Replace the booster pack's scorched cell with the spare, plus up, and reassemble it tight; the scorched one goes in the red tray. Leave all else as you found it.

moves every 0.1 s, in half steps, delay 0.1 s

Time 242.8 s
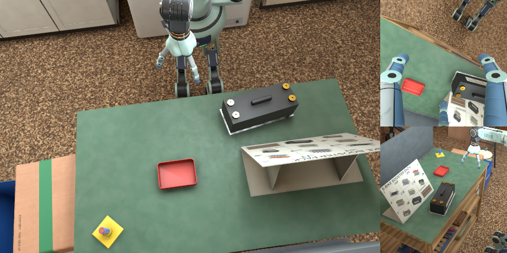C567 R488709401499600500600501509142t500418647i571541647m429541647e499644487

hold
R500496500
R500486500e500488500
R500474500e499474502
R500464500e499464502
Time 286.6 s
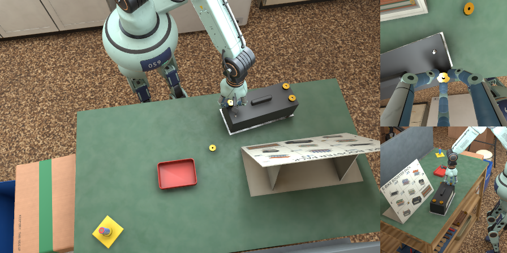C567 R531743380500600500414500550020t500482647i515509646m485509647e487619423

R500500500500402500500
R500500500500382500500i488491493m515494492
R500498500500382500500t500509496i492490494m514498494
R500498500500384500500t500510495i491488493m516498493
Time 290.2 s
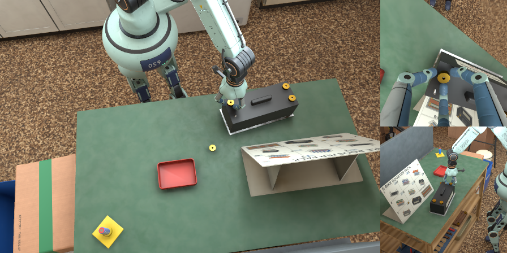C567 R531743380500600500599500511031t500476647i520512647m480512647e487619423

R500500500501618498500
R500500500501618498500
R500500500502618501500
R500500500502616501500
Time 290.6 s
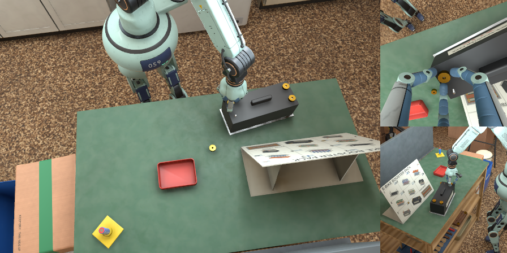C567 R531743380500600500562500422031t500476647i520512647m480512647e487619423

R500500500500618500500
R500500500500616500500
R500500500500618500500
R500500500500618500500
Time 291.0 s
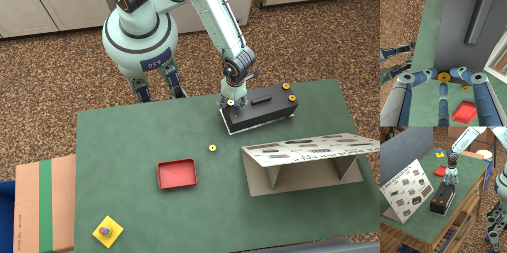C567 R531743380500600500488500401031t500476647i520512647m480512647e487619423

R500500500500616500500
R500500500500616500500
R500500500500616500500
R500500500500618500500
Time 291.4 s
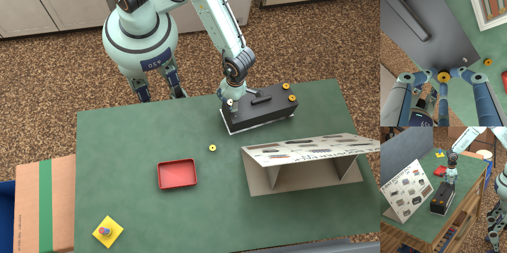C567 R531743380500600500410500457031t500476647i520512647m480512647e487619423

R500500500500616500500t500506500i496498500m504498500
R500500500500616500500
R500500500500608500500t500506500i496498500m504498500
R500500500500570500500t500501500i496497500m504497500
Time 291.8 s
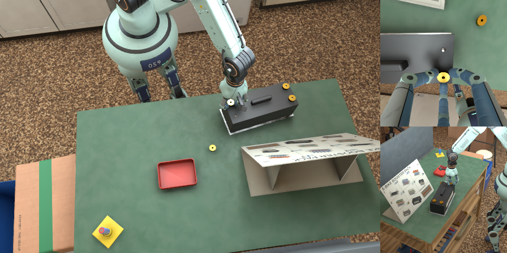C567 R531743380500600500405500532024t500480647i518510647m482510647e487619423

Ri495497500m504497500
Ri499500500m502499500
Rt500507497i494498497m505497497
R500500500500492500500t500512495i490495494m510495494
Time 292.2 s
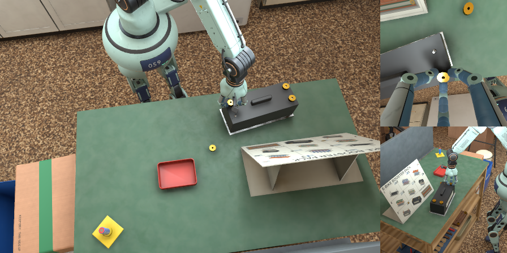C567 R531743380500600500414500550022t500480647i517509647m484509647e487619423

R500500500500450500500
R500500500500406500500t500510496
R499500502500388500500t500510496i490494495m510495495
R499498502500382500500t500511495i489493494m512494494
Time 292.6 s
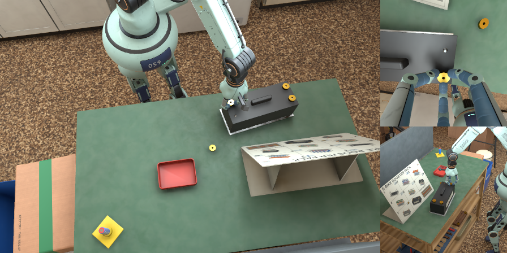C567 R531743380500600500400500505020t500482647i515509646m484508646e487619423

R499498502500382500500t500512494i488492493m513493493
R499500502500384500500i487492493m514493493
R499498502500384500500t500512495
R498498499500384500500
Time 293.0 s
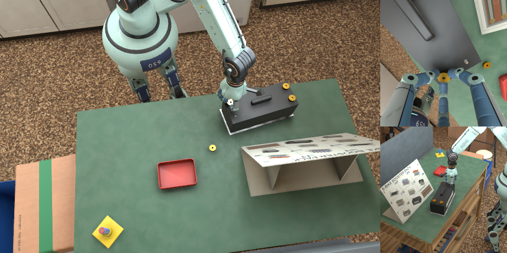C567 R532743380500600500434500425020t500482646i516509646m485509646e487619423

R498498499500380500500
R500498500500382500500
R500498500500382500500
R500498500501382498500
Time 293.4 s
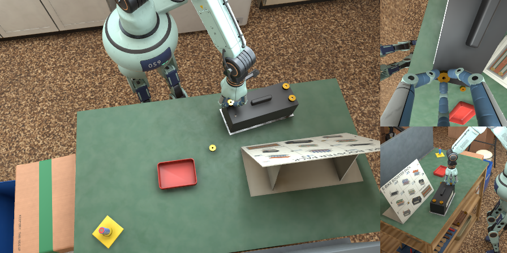C567 R531743380499600500529500404020t500482647i516509646m485509646e487619423

R500498500501384498500
R500498500498382499500
R500498500498382499500
R500498500500384500500
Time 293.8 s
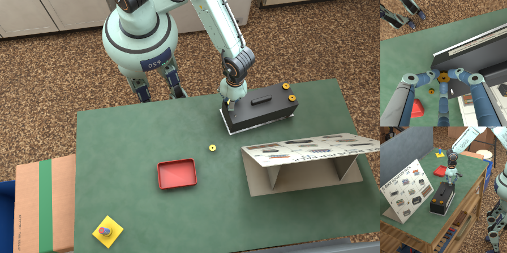C567 R531743380500600500588500453020t500482647i515509646m485509646e487619423

R500500500500384500500
R500498500500382500500
R500498500498382499500
R500500500498384499500
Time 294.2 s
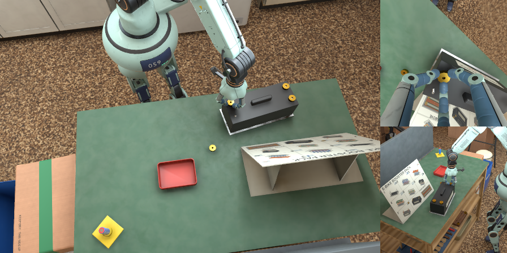C567 R531743380500600500592500538020t500482647i515509646m485509646e487619423

R499498502499382502500
R500498503499384502500
R500498503500382500500
R499498502500384500500t500509496i490493495m511494494
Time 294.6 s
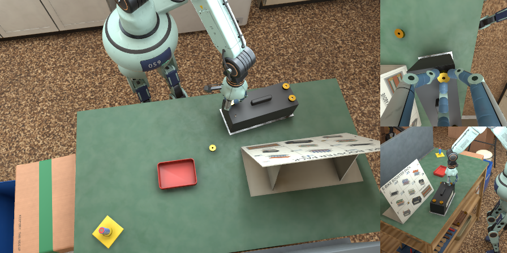C567 R531742380500600500517500599020t500482647i515509646m484509646e487619423

R499498502500380500500t500503499i497498499m504498499
R499498502500398500500t500499500i501501500m499501500
R499500502500484500500t500497500i503502500m497502500
R500500500500572500500t500496500i504503500m496503500
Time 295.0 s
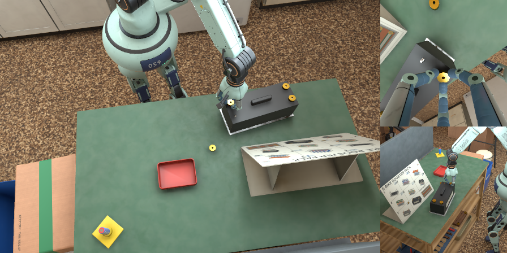C567 R531742380500600500460500592024t500480647i517510647m483509647e487619423

R500500500500610500500t500495499i505503500m496503500
R500500500500616500500t500497499i503502500
R500500500500616500500m499501500
R500500500500618500500
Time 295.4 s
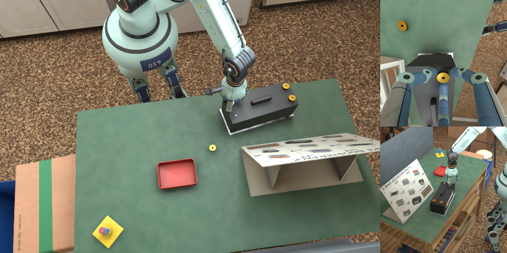C567 R531742380500600500544500590032t500476646i521512647m479512647e487619423

R500500500500618500500
R500500500500618500500
R500500500501618498500
R500500500501616498500
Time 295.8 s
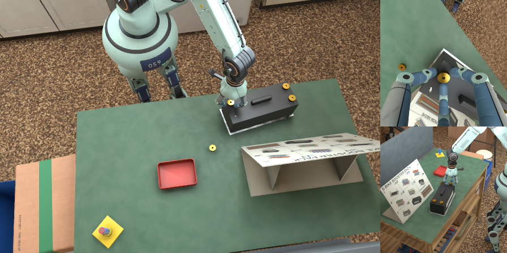C567 R531742380500600500595500532032t500476646i521512647m479512647e487619423

R500500500502616501500
R500500500502616501500
R500500500500618500500
R500500500500618500500
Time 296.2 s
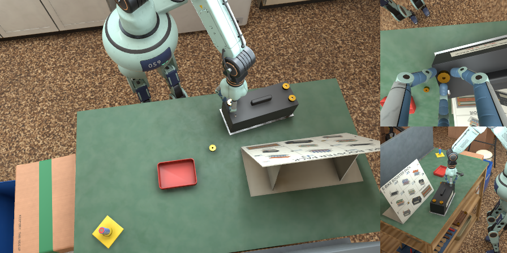C567 R531742380500600500585500447032t500476646i521512647m479512647e487619423

R500500500500618500500
R500500500500616500500
R500500500500616500500
R500500500501618498500
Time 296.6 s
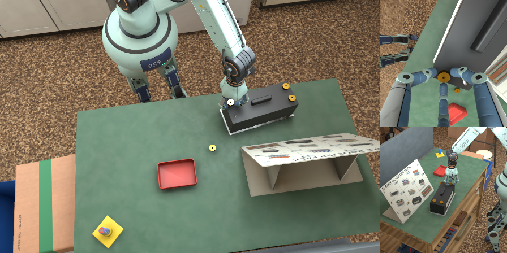C567 R531742380500600500499500400032t500476646i521512647m479512647e487619423

R500500500501616498500
R500500500500618500500
R500500500500618500500
R500500500500616500500
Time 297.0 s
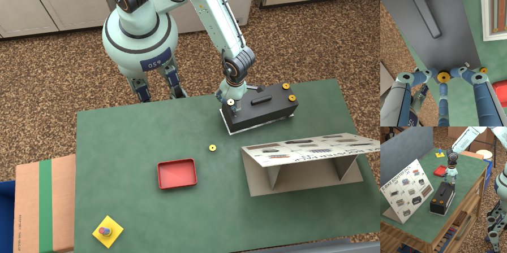C567 R531742380500600500422500437032t500476646i521512647m479512647e487619423

R500500500502618501500
R500500500502618501500t500504500i496497500m505497500
R500500500500618500500
R500500500500608500500t500504500i496497500m505497500
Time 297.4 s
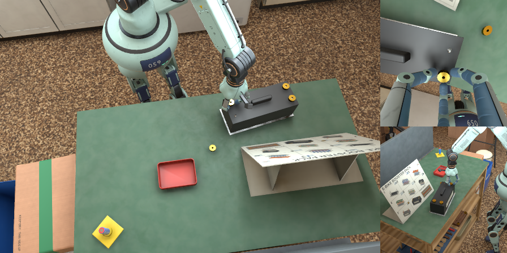C567 R531742380500600500403500523027t500478646i518511647m482510647e487619423

R500500500500566500500t500504500i495497500m505497500
R500500500500524500500t500504500i498499500m505497500
Rt500501500m502499499
Rt500504498i493497496m507496496
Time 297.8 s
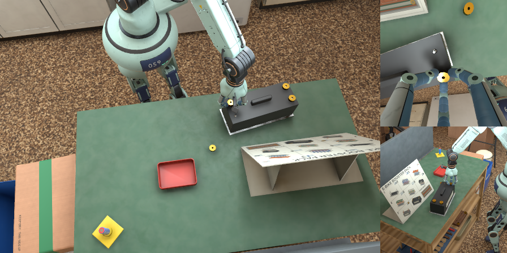C567 R531742380500600500414500551022t500480647i517509647m485509648e487619423

R500500500500492500500t500508496i487494493m512493493
R500500500500450500500t500510495i485492492m514491492
R500500500500406500500
R500498500500386500500m514492492
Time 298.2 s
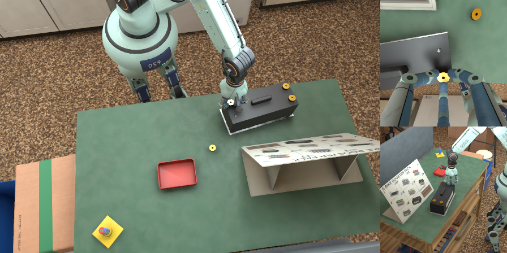C567 R531742380500600500401500516020t500481646i516509646m485508647e487619423

R500498500498382499500
R500498500498384499500i487493493
R499498502500384500500
R500498503500384500500
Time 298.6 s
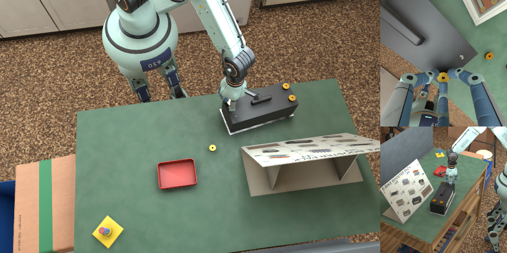C567 R531742380500600500419500441020t500481646i516508646m485508647e487619423

R499498502500382500500
R499498502500384500500
R499498502500384500500
R499498502500384500500
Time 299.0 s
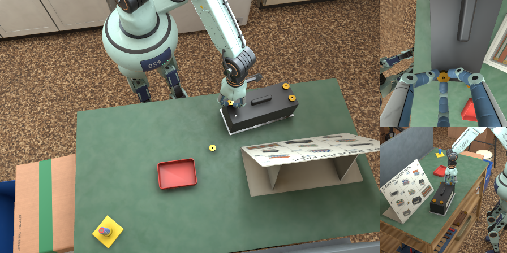C567 R531742380500600500495500400020t500482646i516508646m485508647e487619423

R499498502500382500500
R499498502500384500500
R499498502500384500500
R499498502500382500500
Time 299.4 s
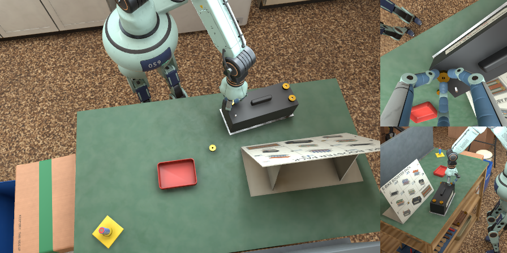C567 R532742380500600500575500434020t500482646i516509646m485509647e487619423

R499498502500384500500
R497498500500382500500
R497498500500382500500
R500498500500382500500
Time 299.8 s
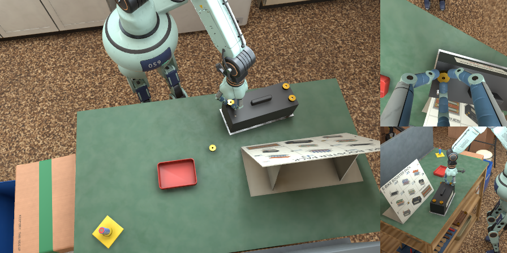C567 R531742380500600500599500517020t500482646i515509646m485508647e487619423

R500498500500382500500
R500498500500384500500
R500498500498384499500
R500498500498384499500m516493492
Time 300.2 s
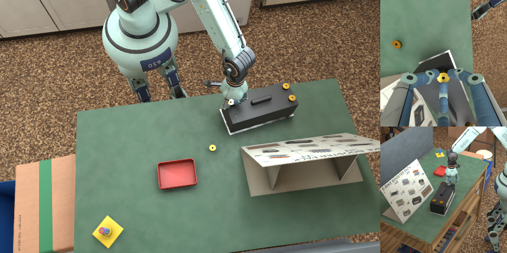C567 R531742380500600500548500588020t500482646i515509646m485508647e487619423

R500498500500382500500t500507497i490495495m512494494
R500498500500382500500t500502499i497498498m504498498
R500498500498398499500t500499500i501501500m499500500
R500498500500484500500t500497500i503502500m497502500
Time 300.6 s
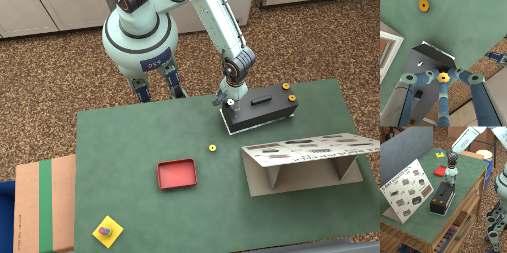C567 R531742380500600500456500590022t500481646i516509646m484509647e487619423

R500498500500570500500t500496500i503502500m497502500
R500500500500608500500
R500500500500616500500t500499500
R499500502502618501500i501501500m498501500
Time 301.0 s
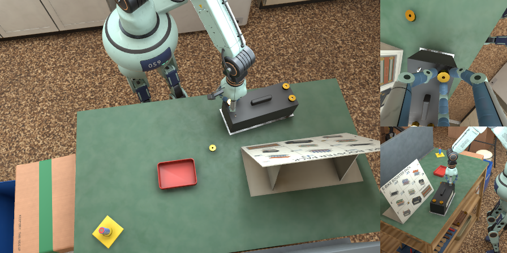C567 R531742380500600500512500599028t500477646i519511646m481511647e486619423

R500500500502618501500t500500501i501501500m498501500
R500500500500616500500
R500500500500616500500t500499500
R500500500502618501500t500499500i501500500
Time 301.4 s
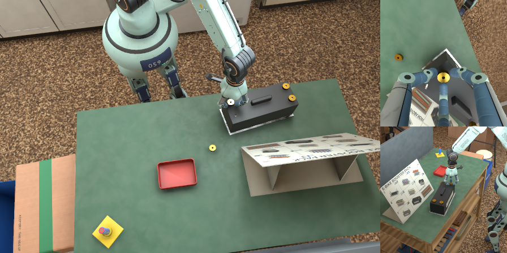C567 R531742380500600500585500552031t500477647i520512646m479511647e486619424

R500502500502616501500
R500500500500616500500
R500500500500618500500
R500500500500616500500
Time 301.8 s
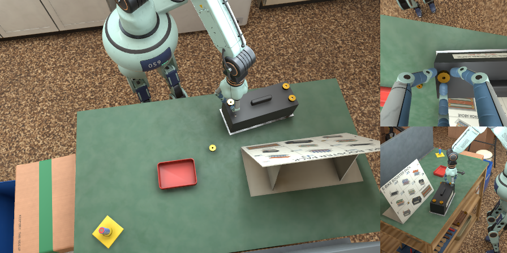C567 R531742380500600500590500456032t500476647i521512646m479512647e487619423

R500500500500618500500
R500500500500616500500
R500500500500618500500
R500500500501618498500
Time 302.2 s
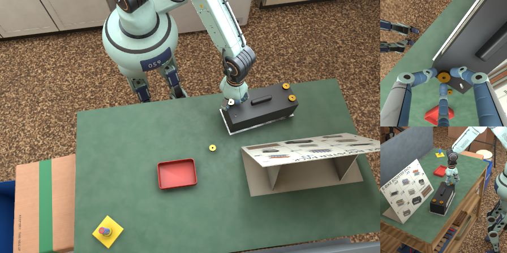C567 R531742380500600500532500405032t500476647i521512646m479512647e487619423

R500500500501616498500
R500500500500618500500
R500500500500618500500
R500500500500616500500
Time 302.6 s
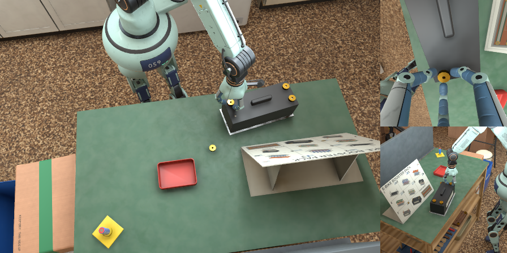C567 R531742380500600500446500416032t500476647i521512646m479512647e487619423

R498500499502616501500
R500500500502616501500
R500500500500616500500t500505500i496498500m505497500
R500500500500616500500
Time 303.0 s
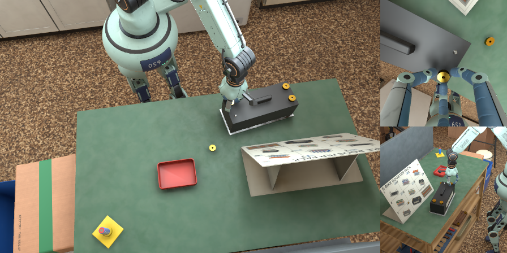C567 R531742380500600500401500489032t500476647i521512646m479512647e487619423

R500500500500610500500t500505500i496498500m505497500
R500500500500570500500t500501500i496498500m505497500
Ri496498500m501500500
Rt500502499i499499499m503498498
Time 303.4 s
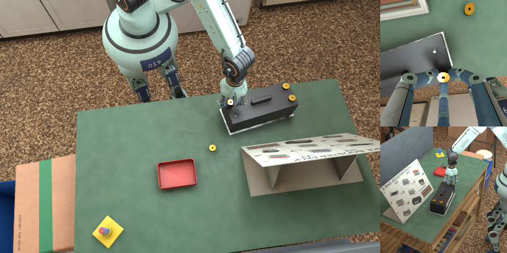C567 R531742380500600500414500550023t500480647i517510647m484509648e486619423

Rt500507497i494497497m507495496
R500500500500492500500t500510496i491495495m511493494
R500500500500450500500
R500498500499406502500t500508497
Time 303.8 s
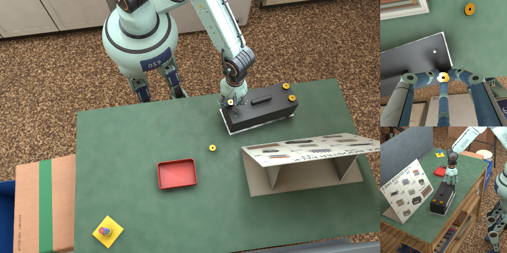C567 R531742380500600500407500536020t500482646i516510646m485509647e486619423

R500498500499388502500i491494496
R500498500500384500500t500509496i490493495m512492494
R500498500501382498500t500511496i489492494m513492493
R500498500500384500500t500511495i488491493m514491492
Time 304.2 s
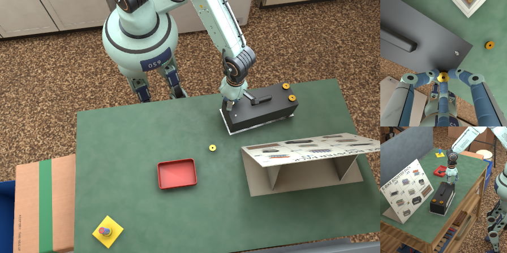C567 R531742380500600500408500460020t500482646i515510646m485509647e487619423

R500498500498384499500
R500498500500382500500
R499498502500382500500
R500498503500382500500
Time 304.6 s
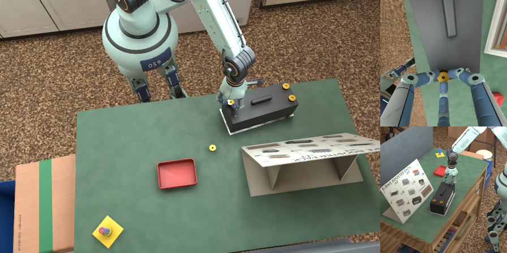C567 R531742380500600500473500404019t500482646i515510646m486509647e487619423

R499498502500382500500
R499498502500382500500
R499498502500384500500
R499498502500384500500
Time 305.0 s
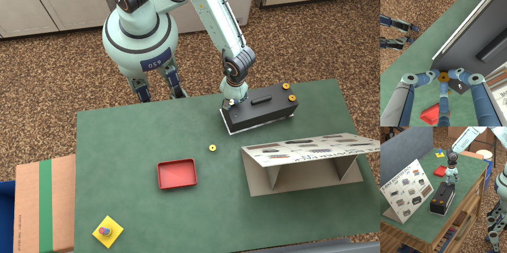C567 R531742380500600500567500426019t500482646i515510646m486509647e487619423

R499498502500384500500
R499498502500382500500
R499498502500380500500
R499498502500382500500
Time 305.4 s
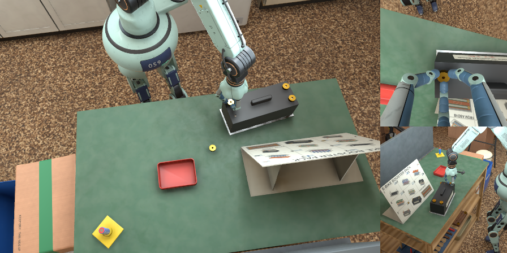C567 R532742380500600500600500495019t500482646i515510646m486509647e487619423

R499498502500384500500i489490493m513490492
R499498502500384500500
R497498500498382499500
R497498500498382499500
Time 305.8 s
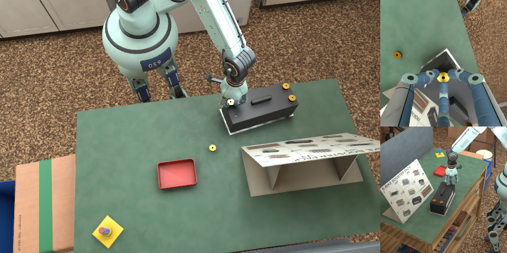C567 R532742380500600500566500575019t500482646i515509646m485509647e487619423

R497498500499384502500
R498498499499382502500t500508496i492493495m510493494
R498498499500382500500t500503499i497498499m504498499
R498498499500400500500t500499500i501501500m499501500
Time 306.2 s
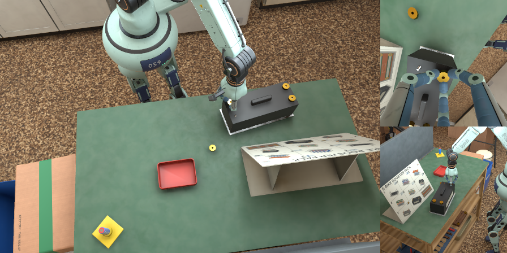C567 R531742380500600500472500596020t500481646i515509646m485509647e487619423

R500498500500482500500t500497500i503502500m497502500
R500500500500570500500t500496500i505502500m497502500
R500500500500610500500
R500500500500616500500i502501500m498501500
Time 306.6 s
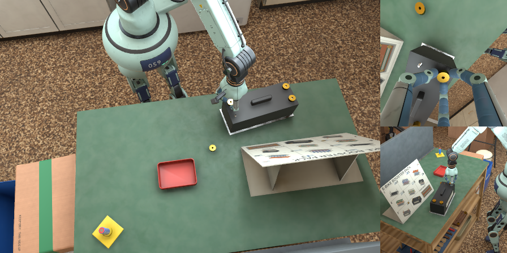C567 R531742380500600500490500599027t500478647i518511646m482511647e487619423

R500500500500616500500m498501500
R500500500500616500500t500499500
R500500500500616500500i501500501
R500500500502616501500
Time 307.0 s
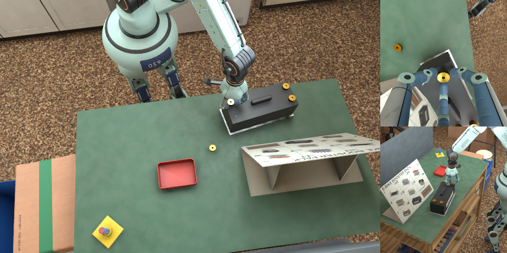C567 R531742380500600500572500570031t500477647i520512646m480512647e486619424

R500500500502616501500i501500500
R500500500500618500500
R500500500500618500500
R500500500500618500500
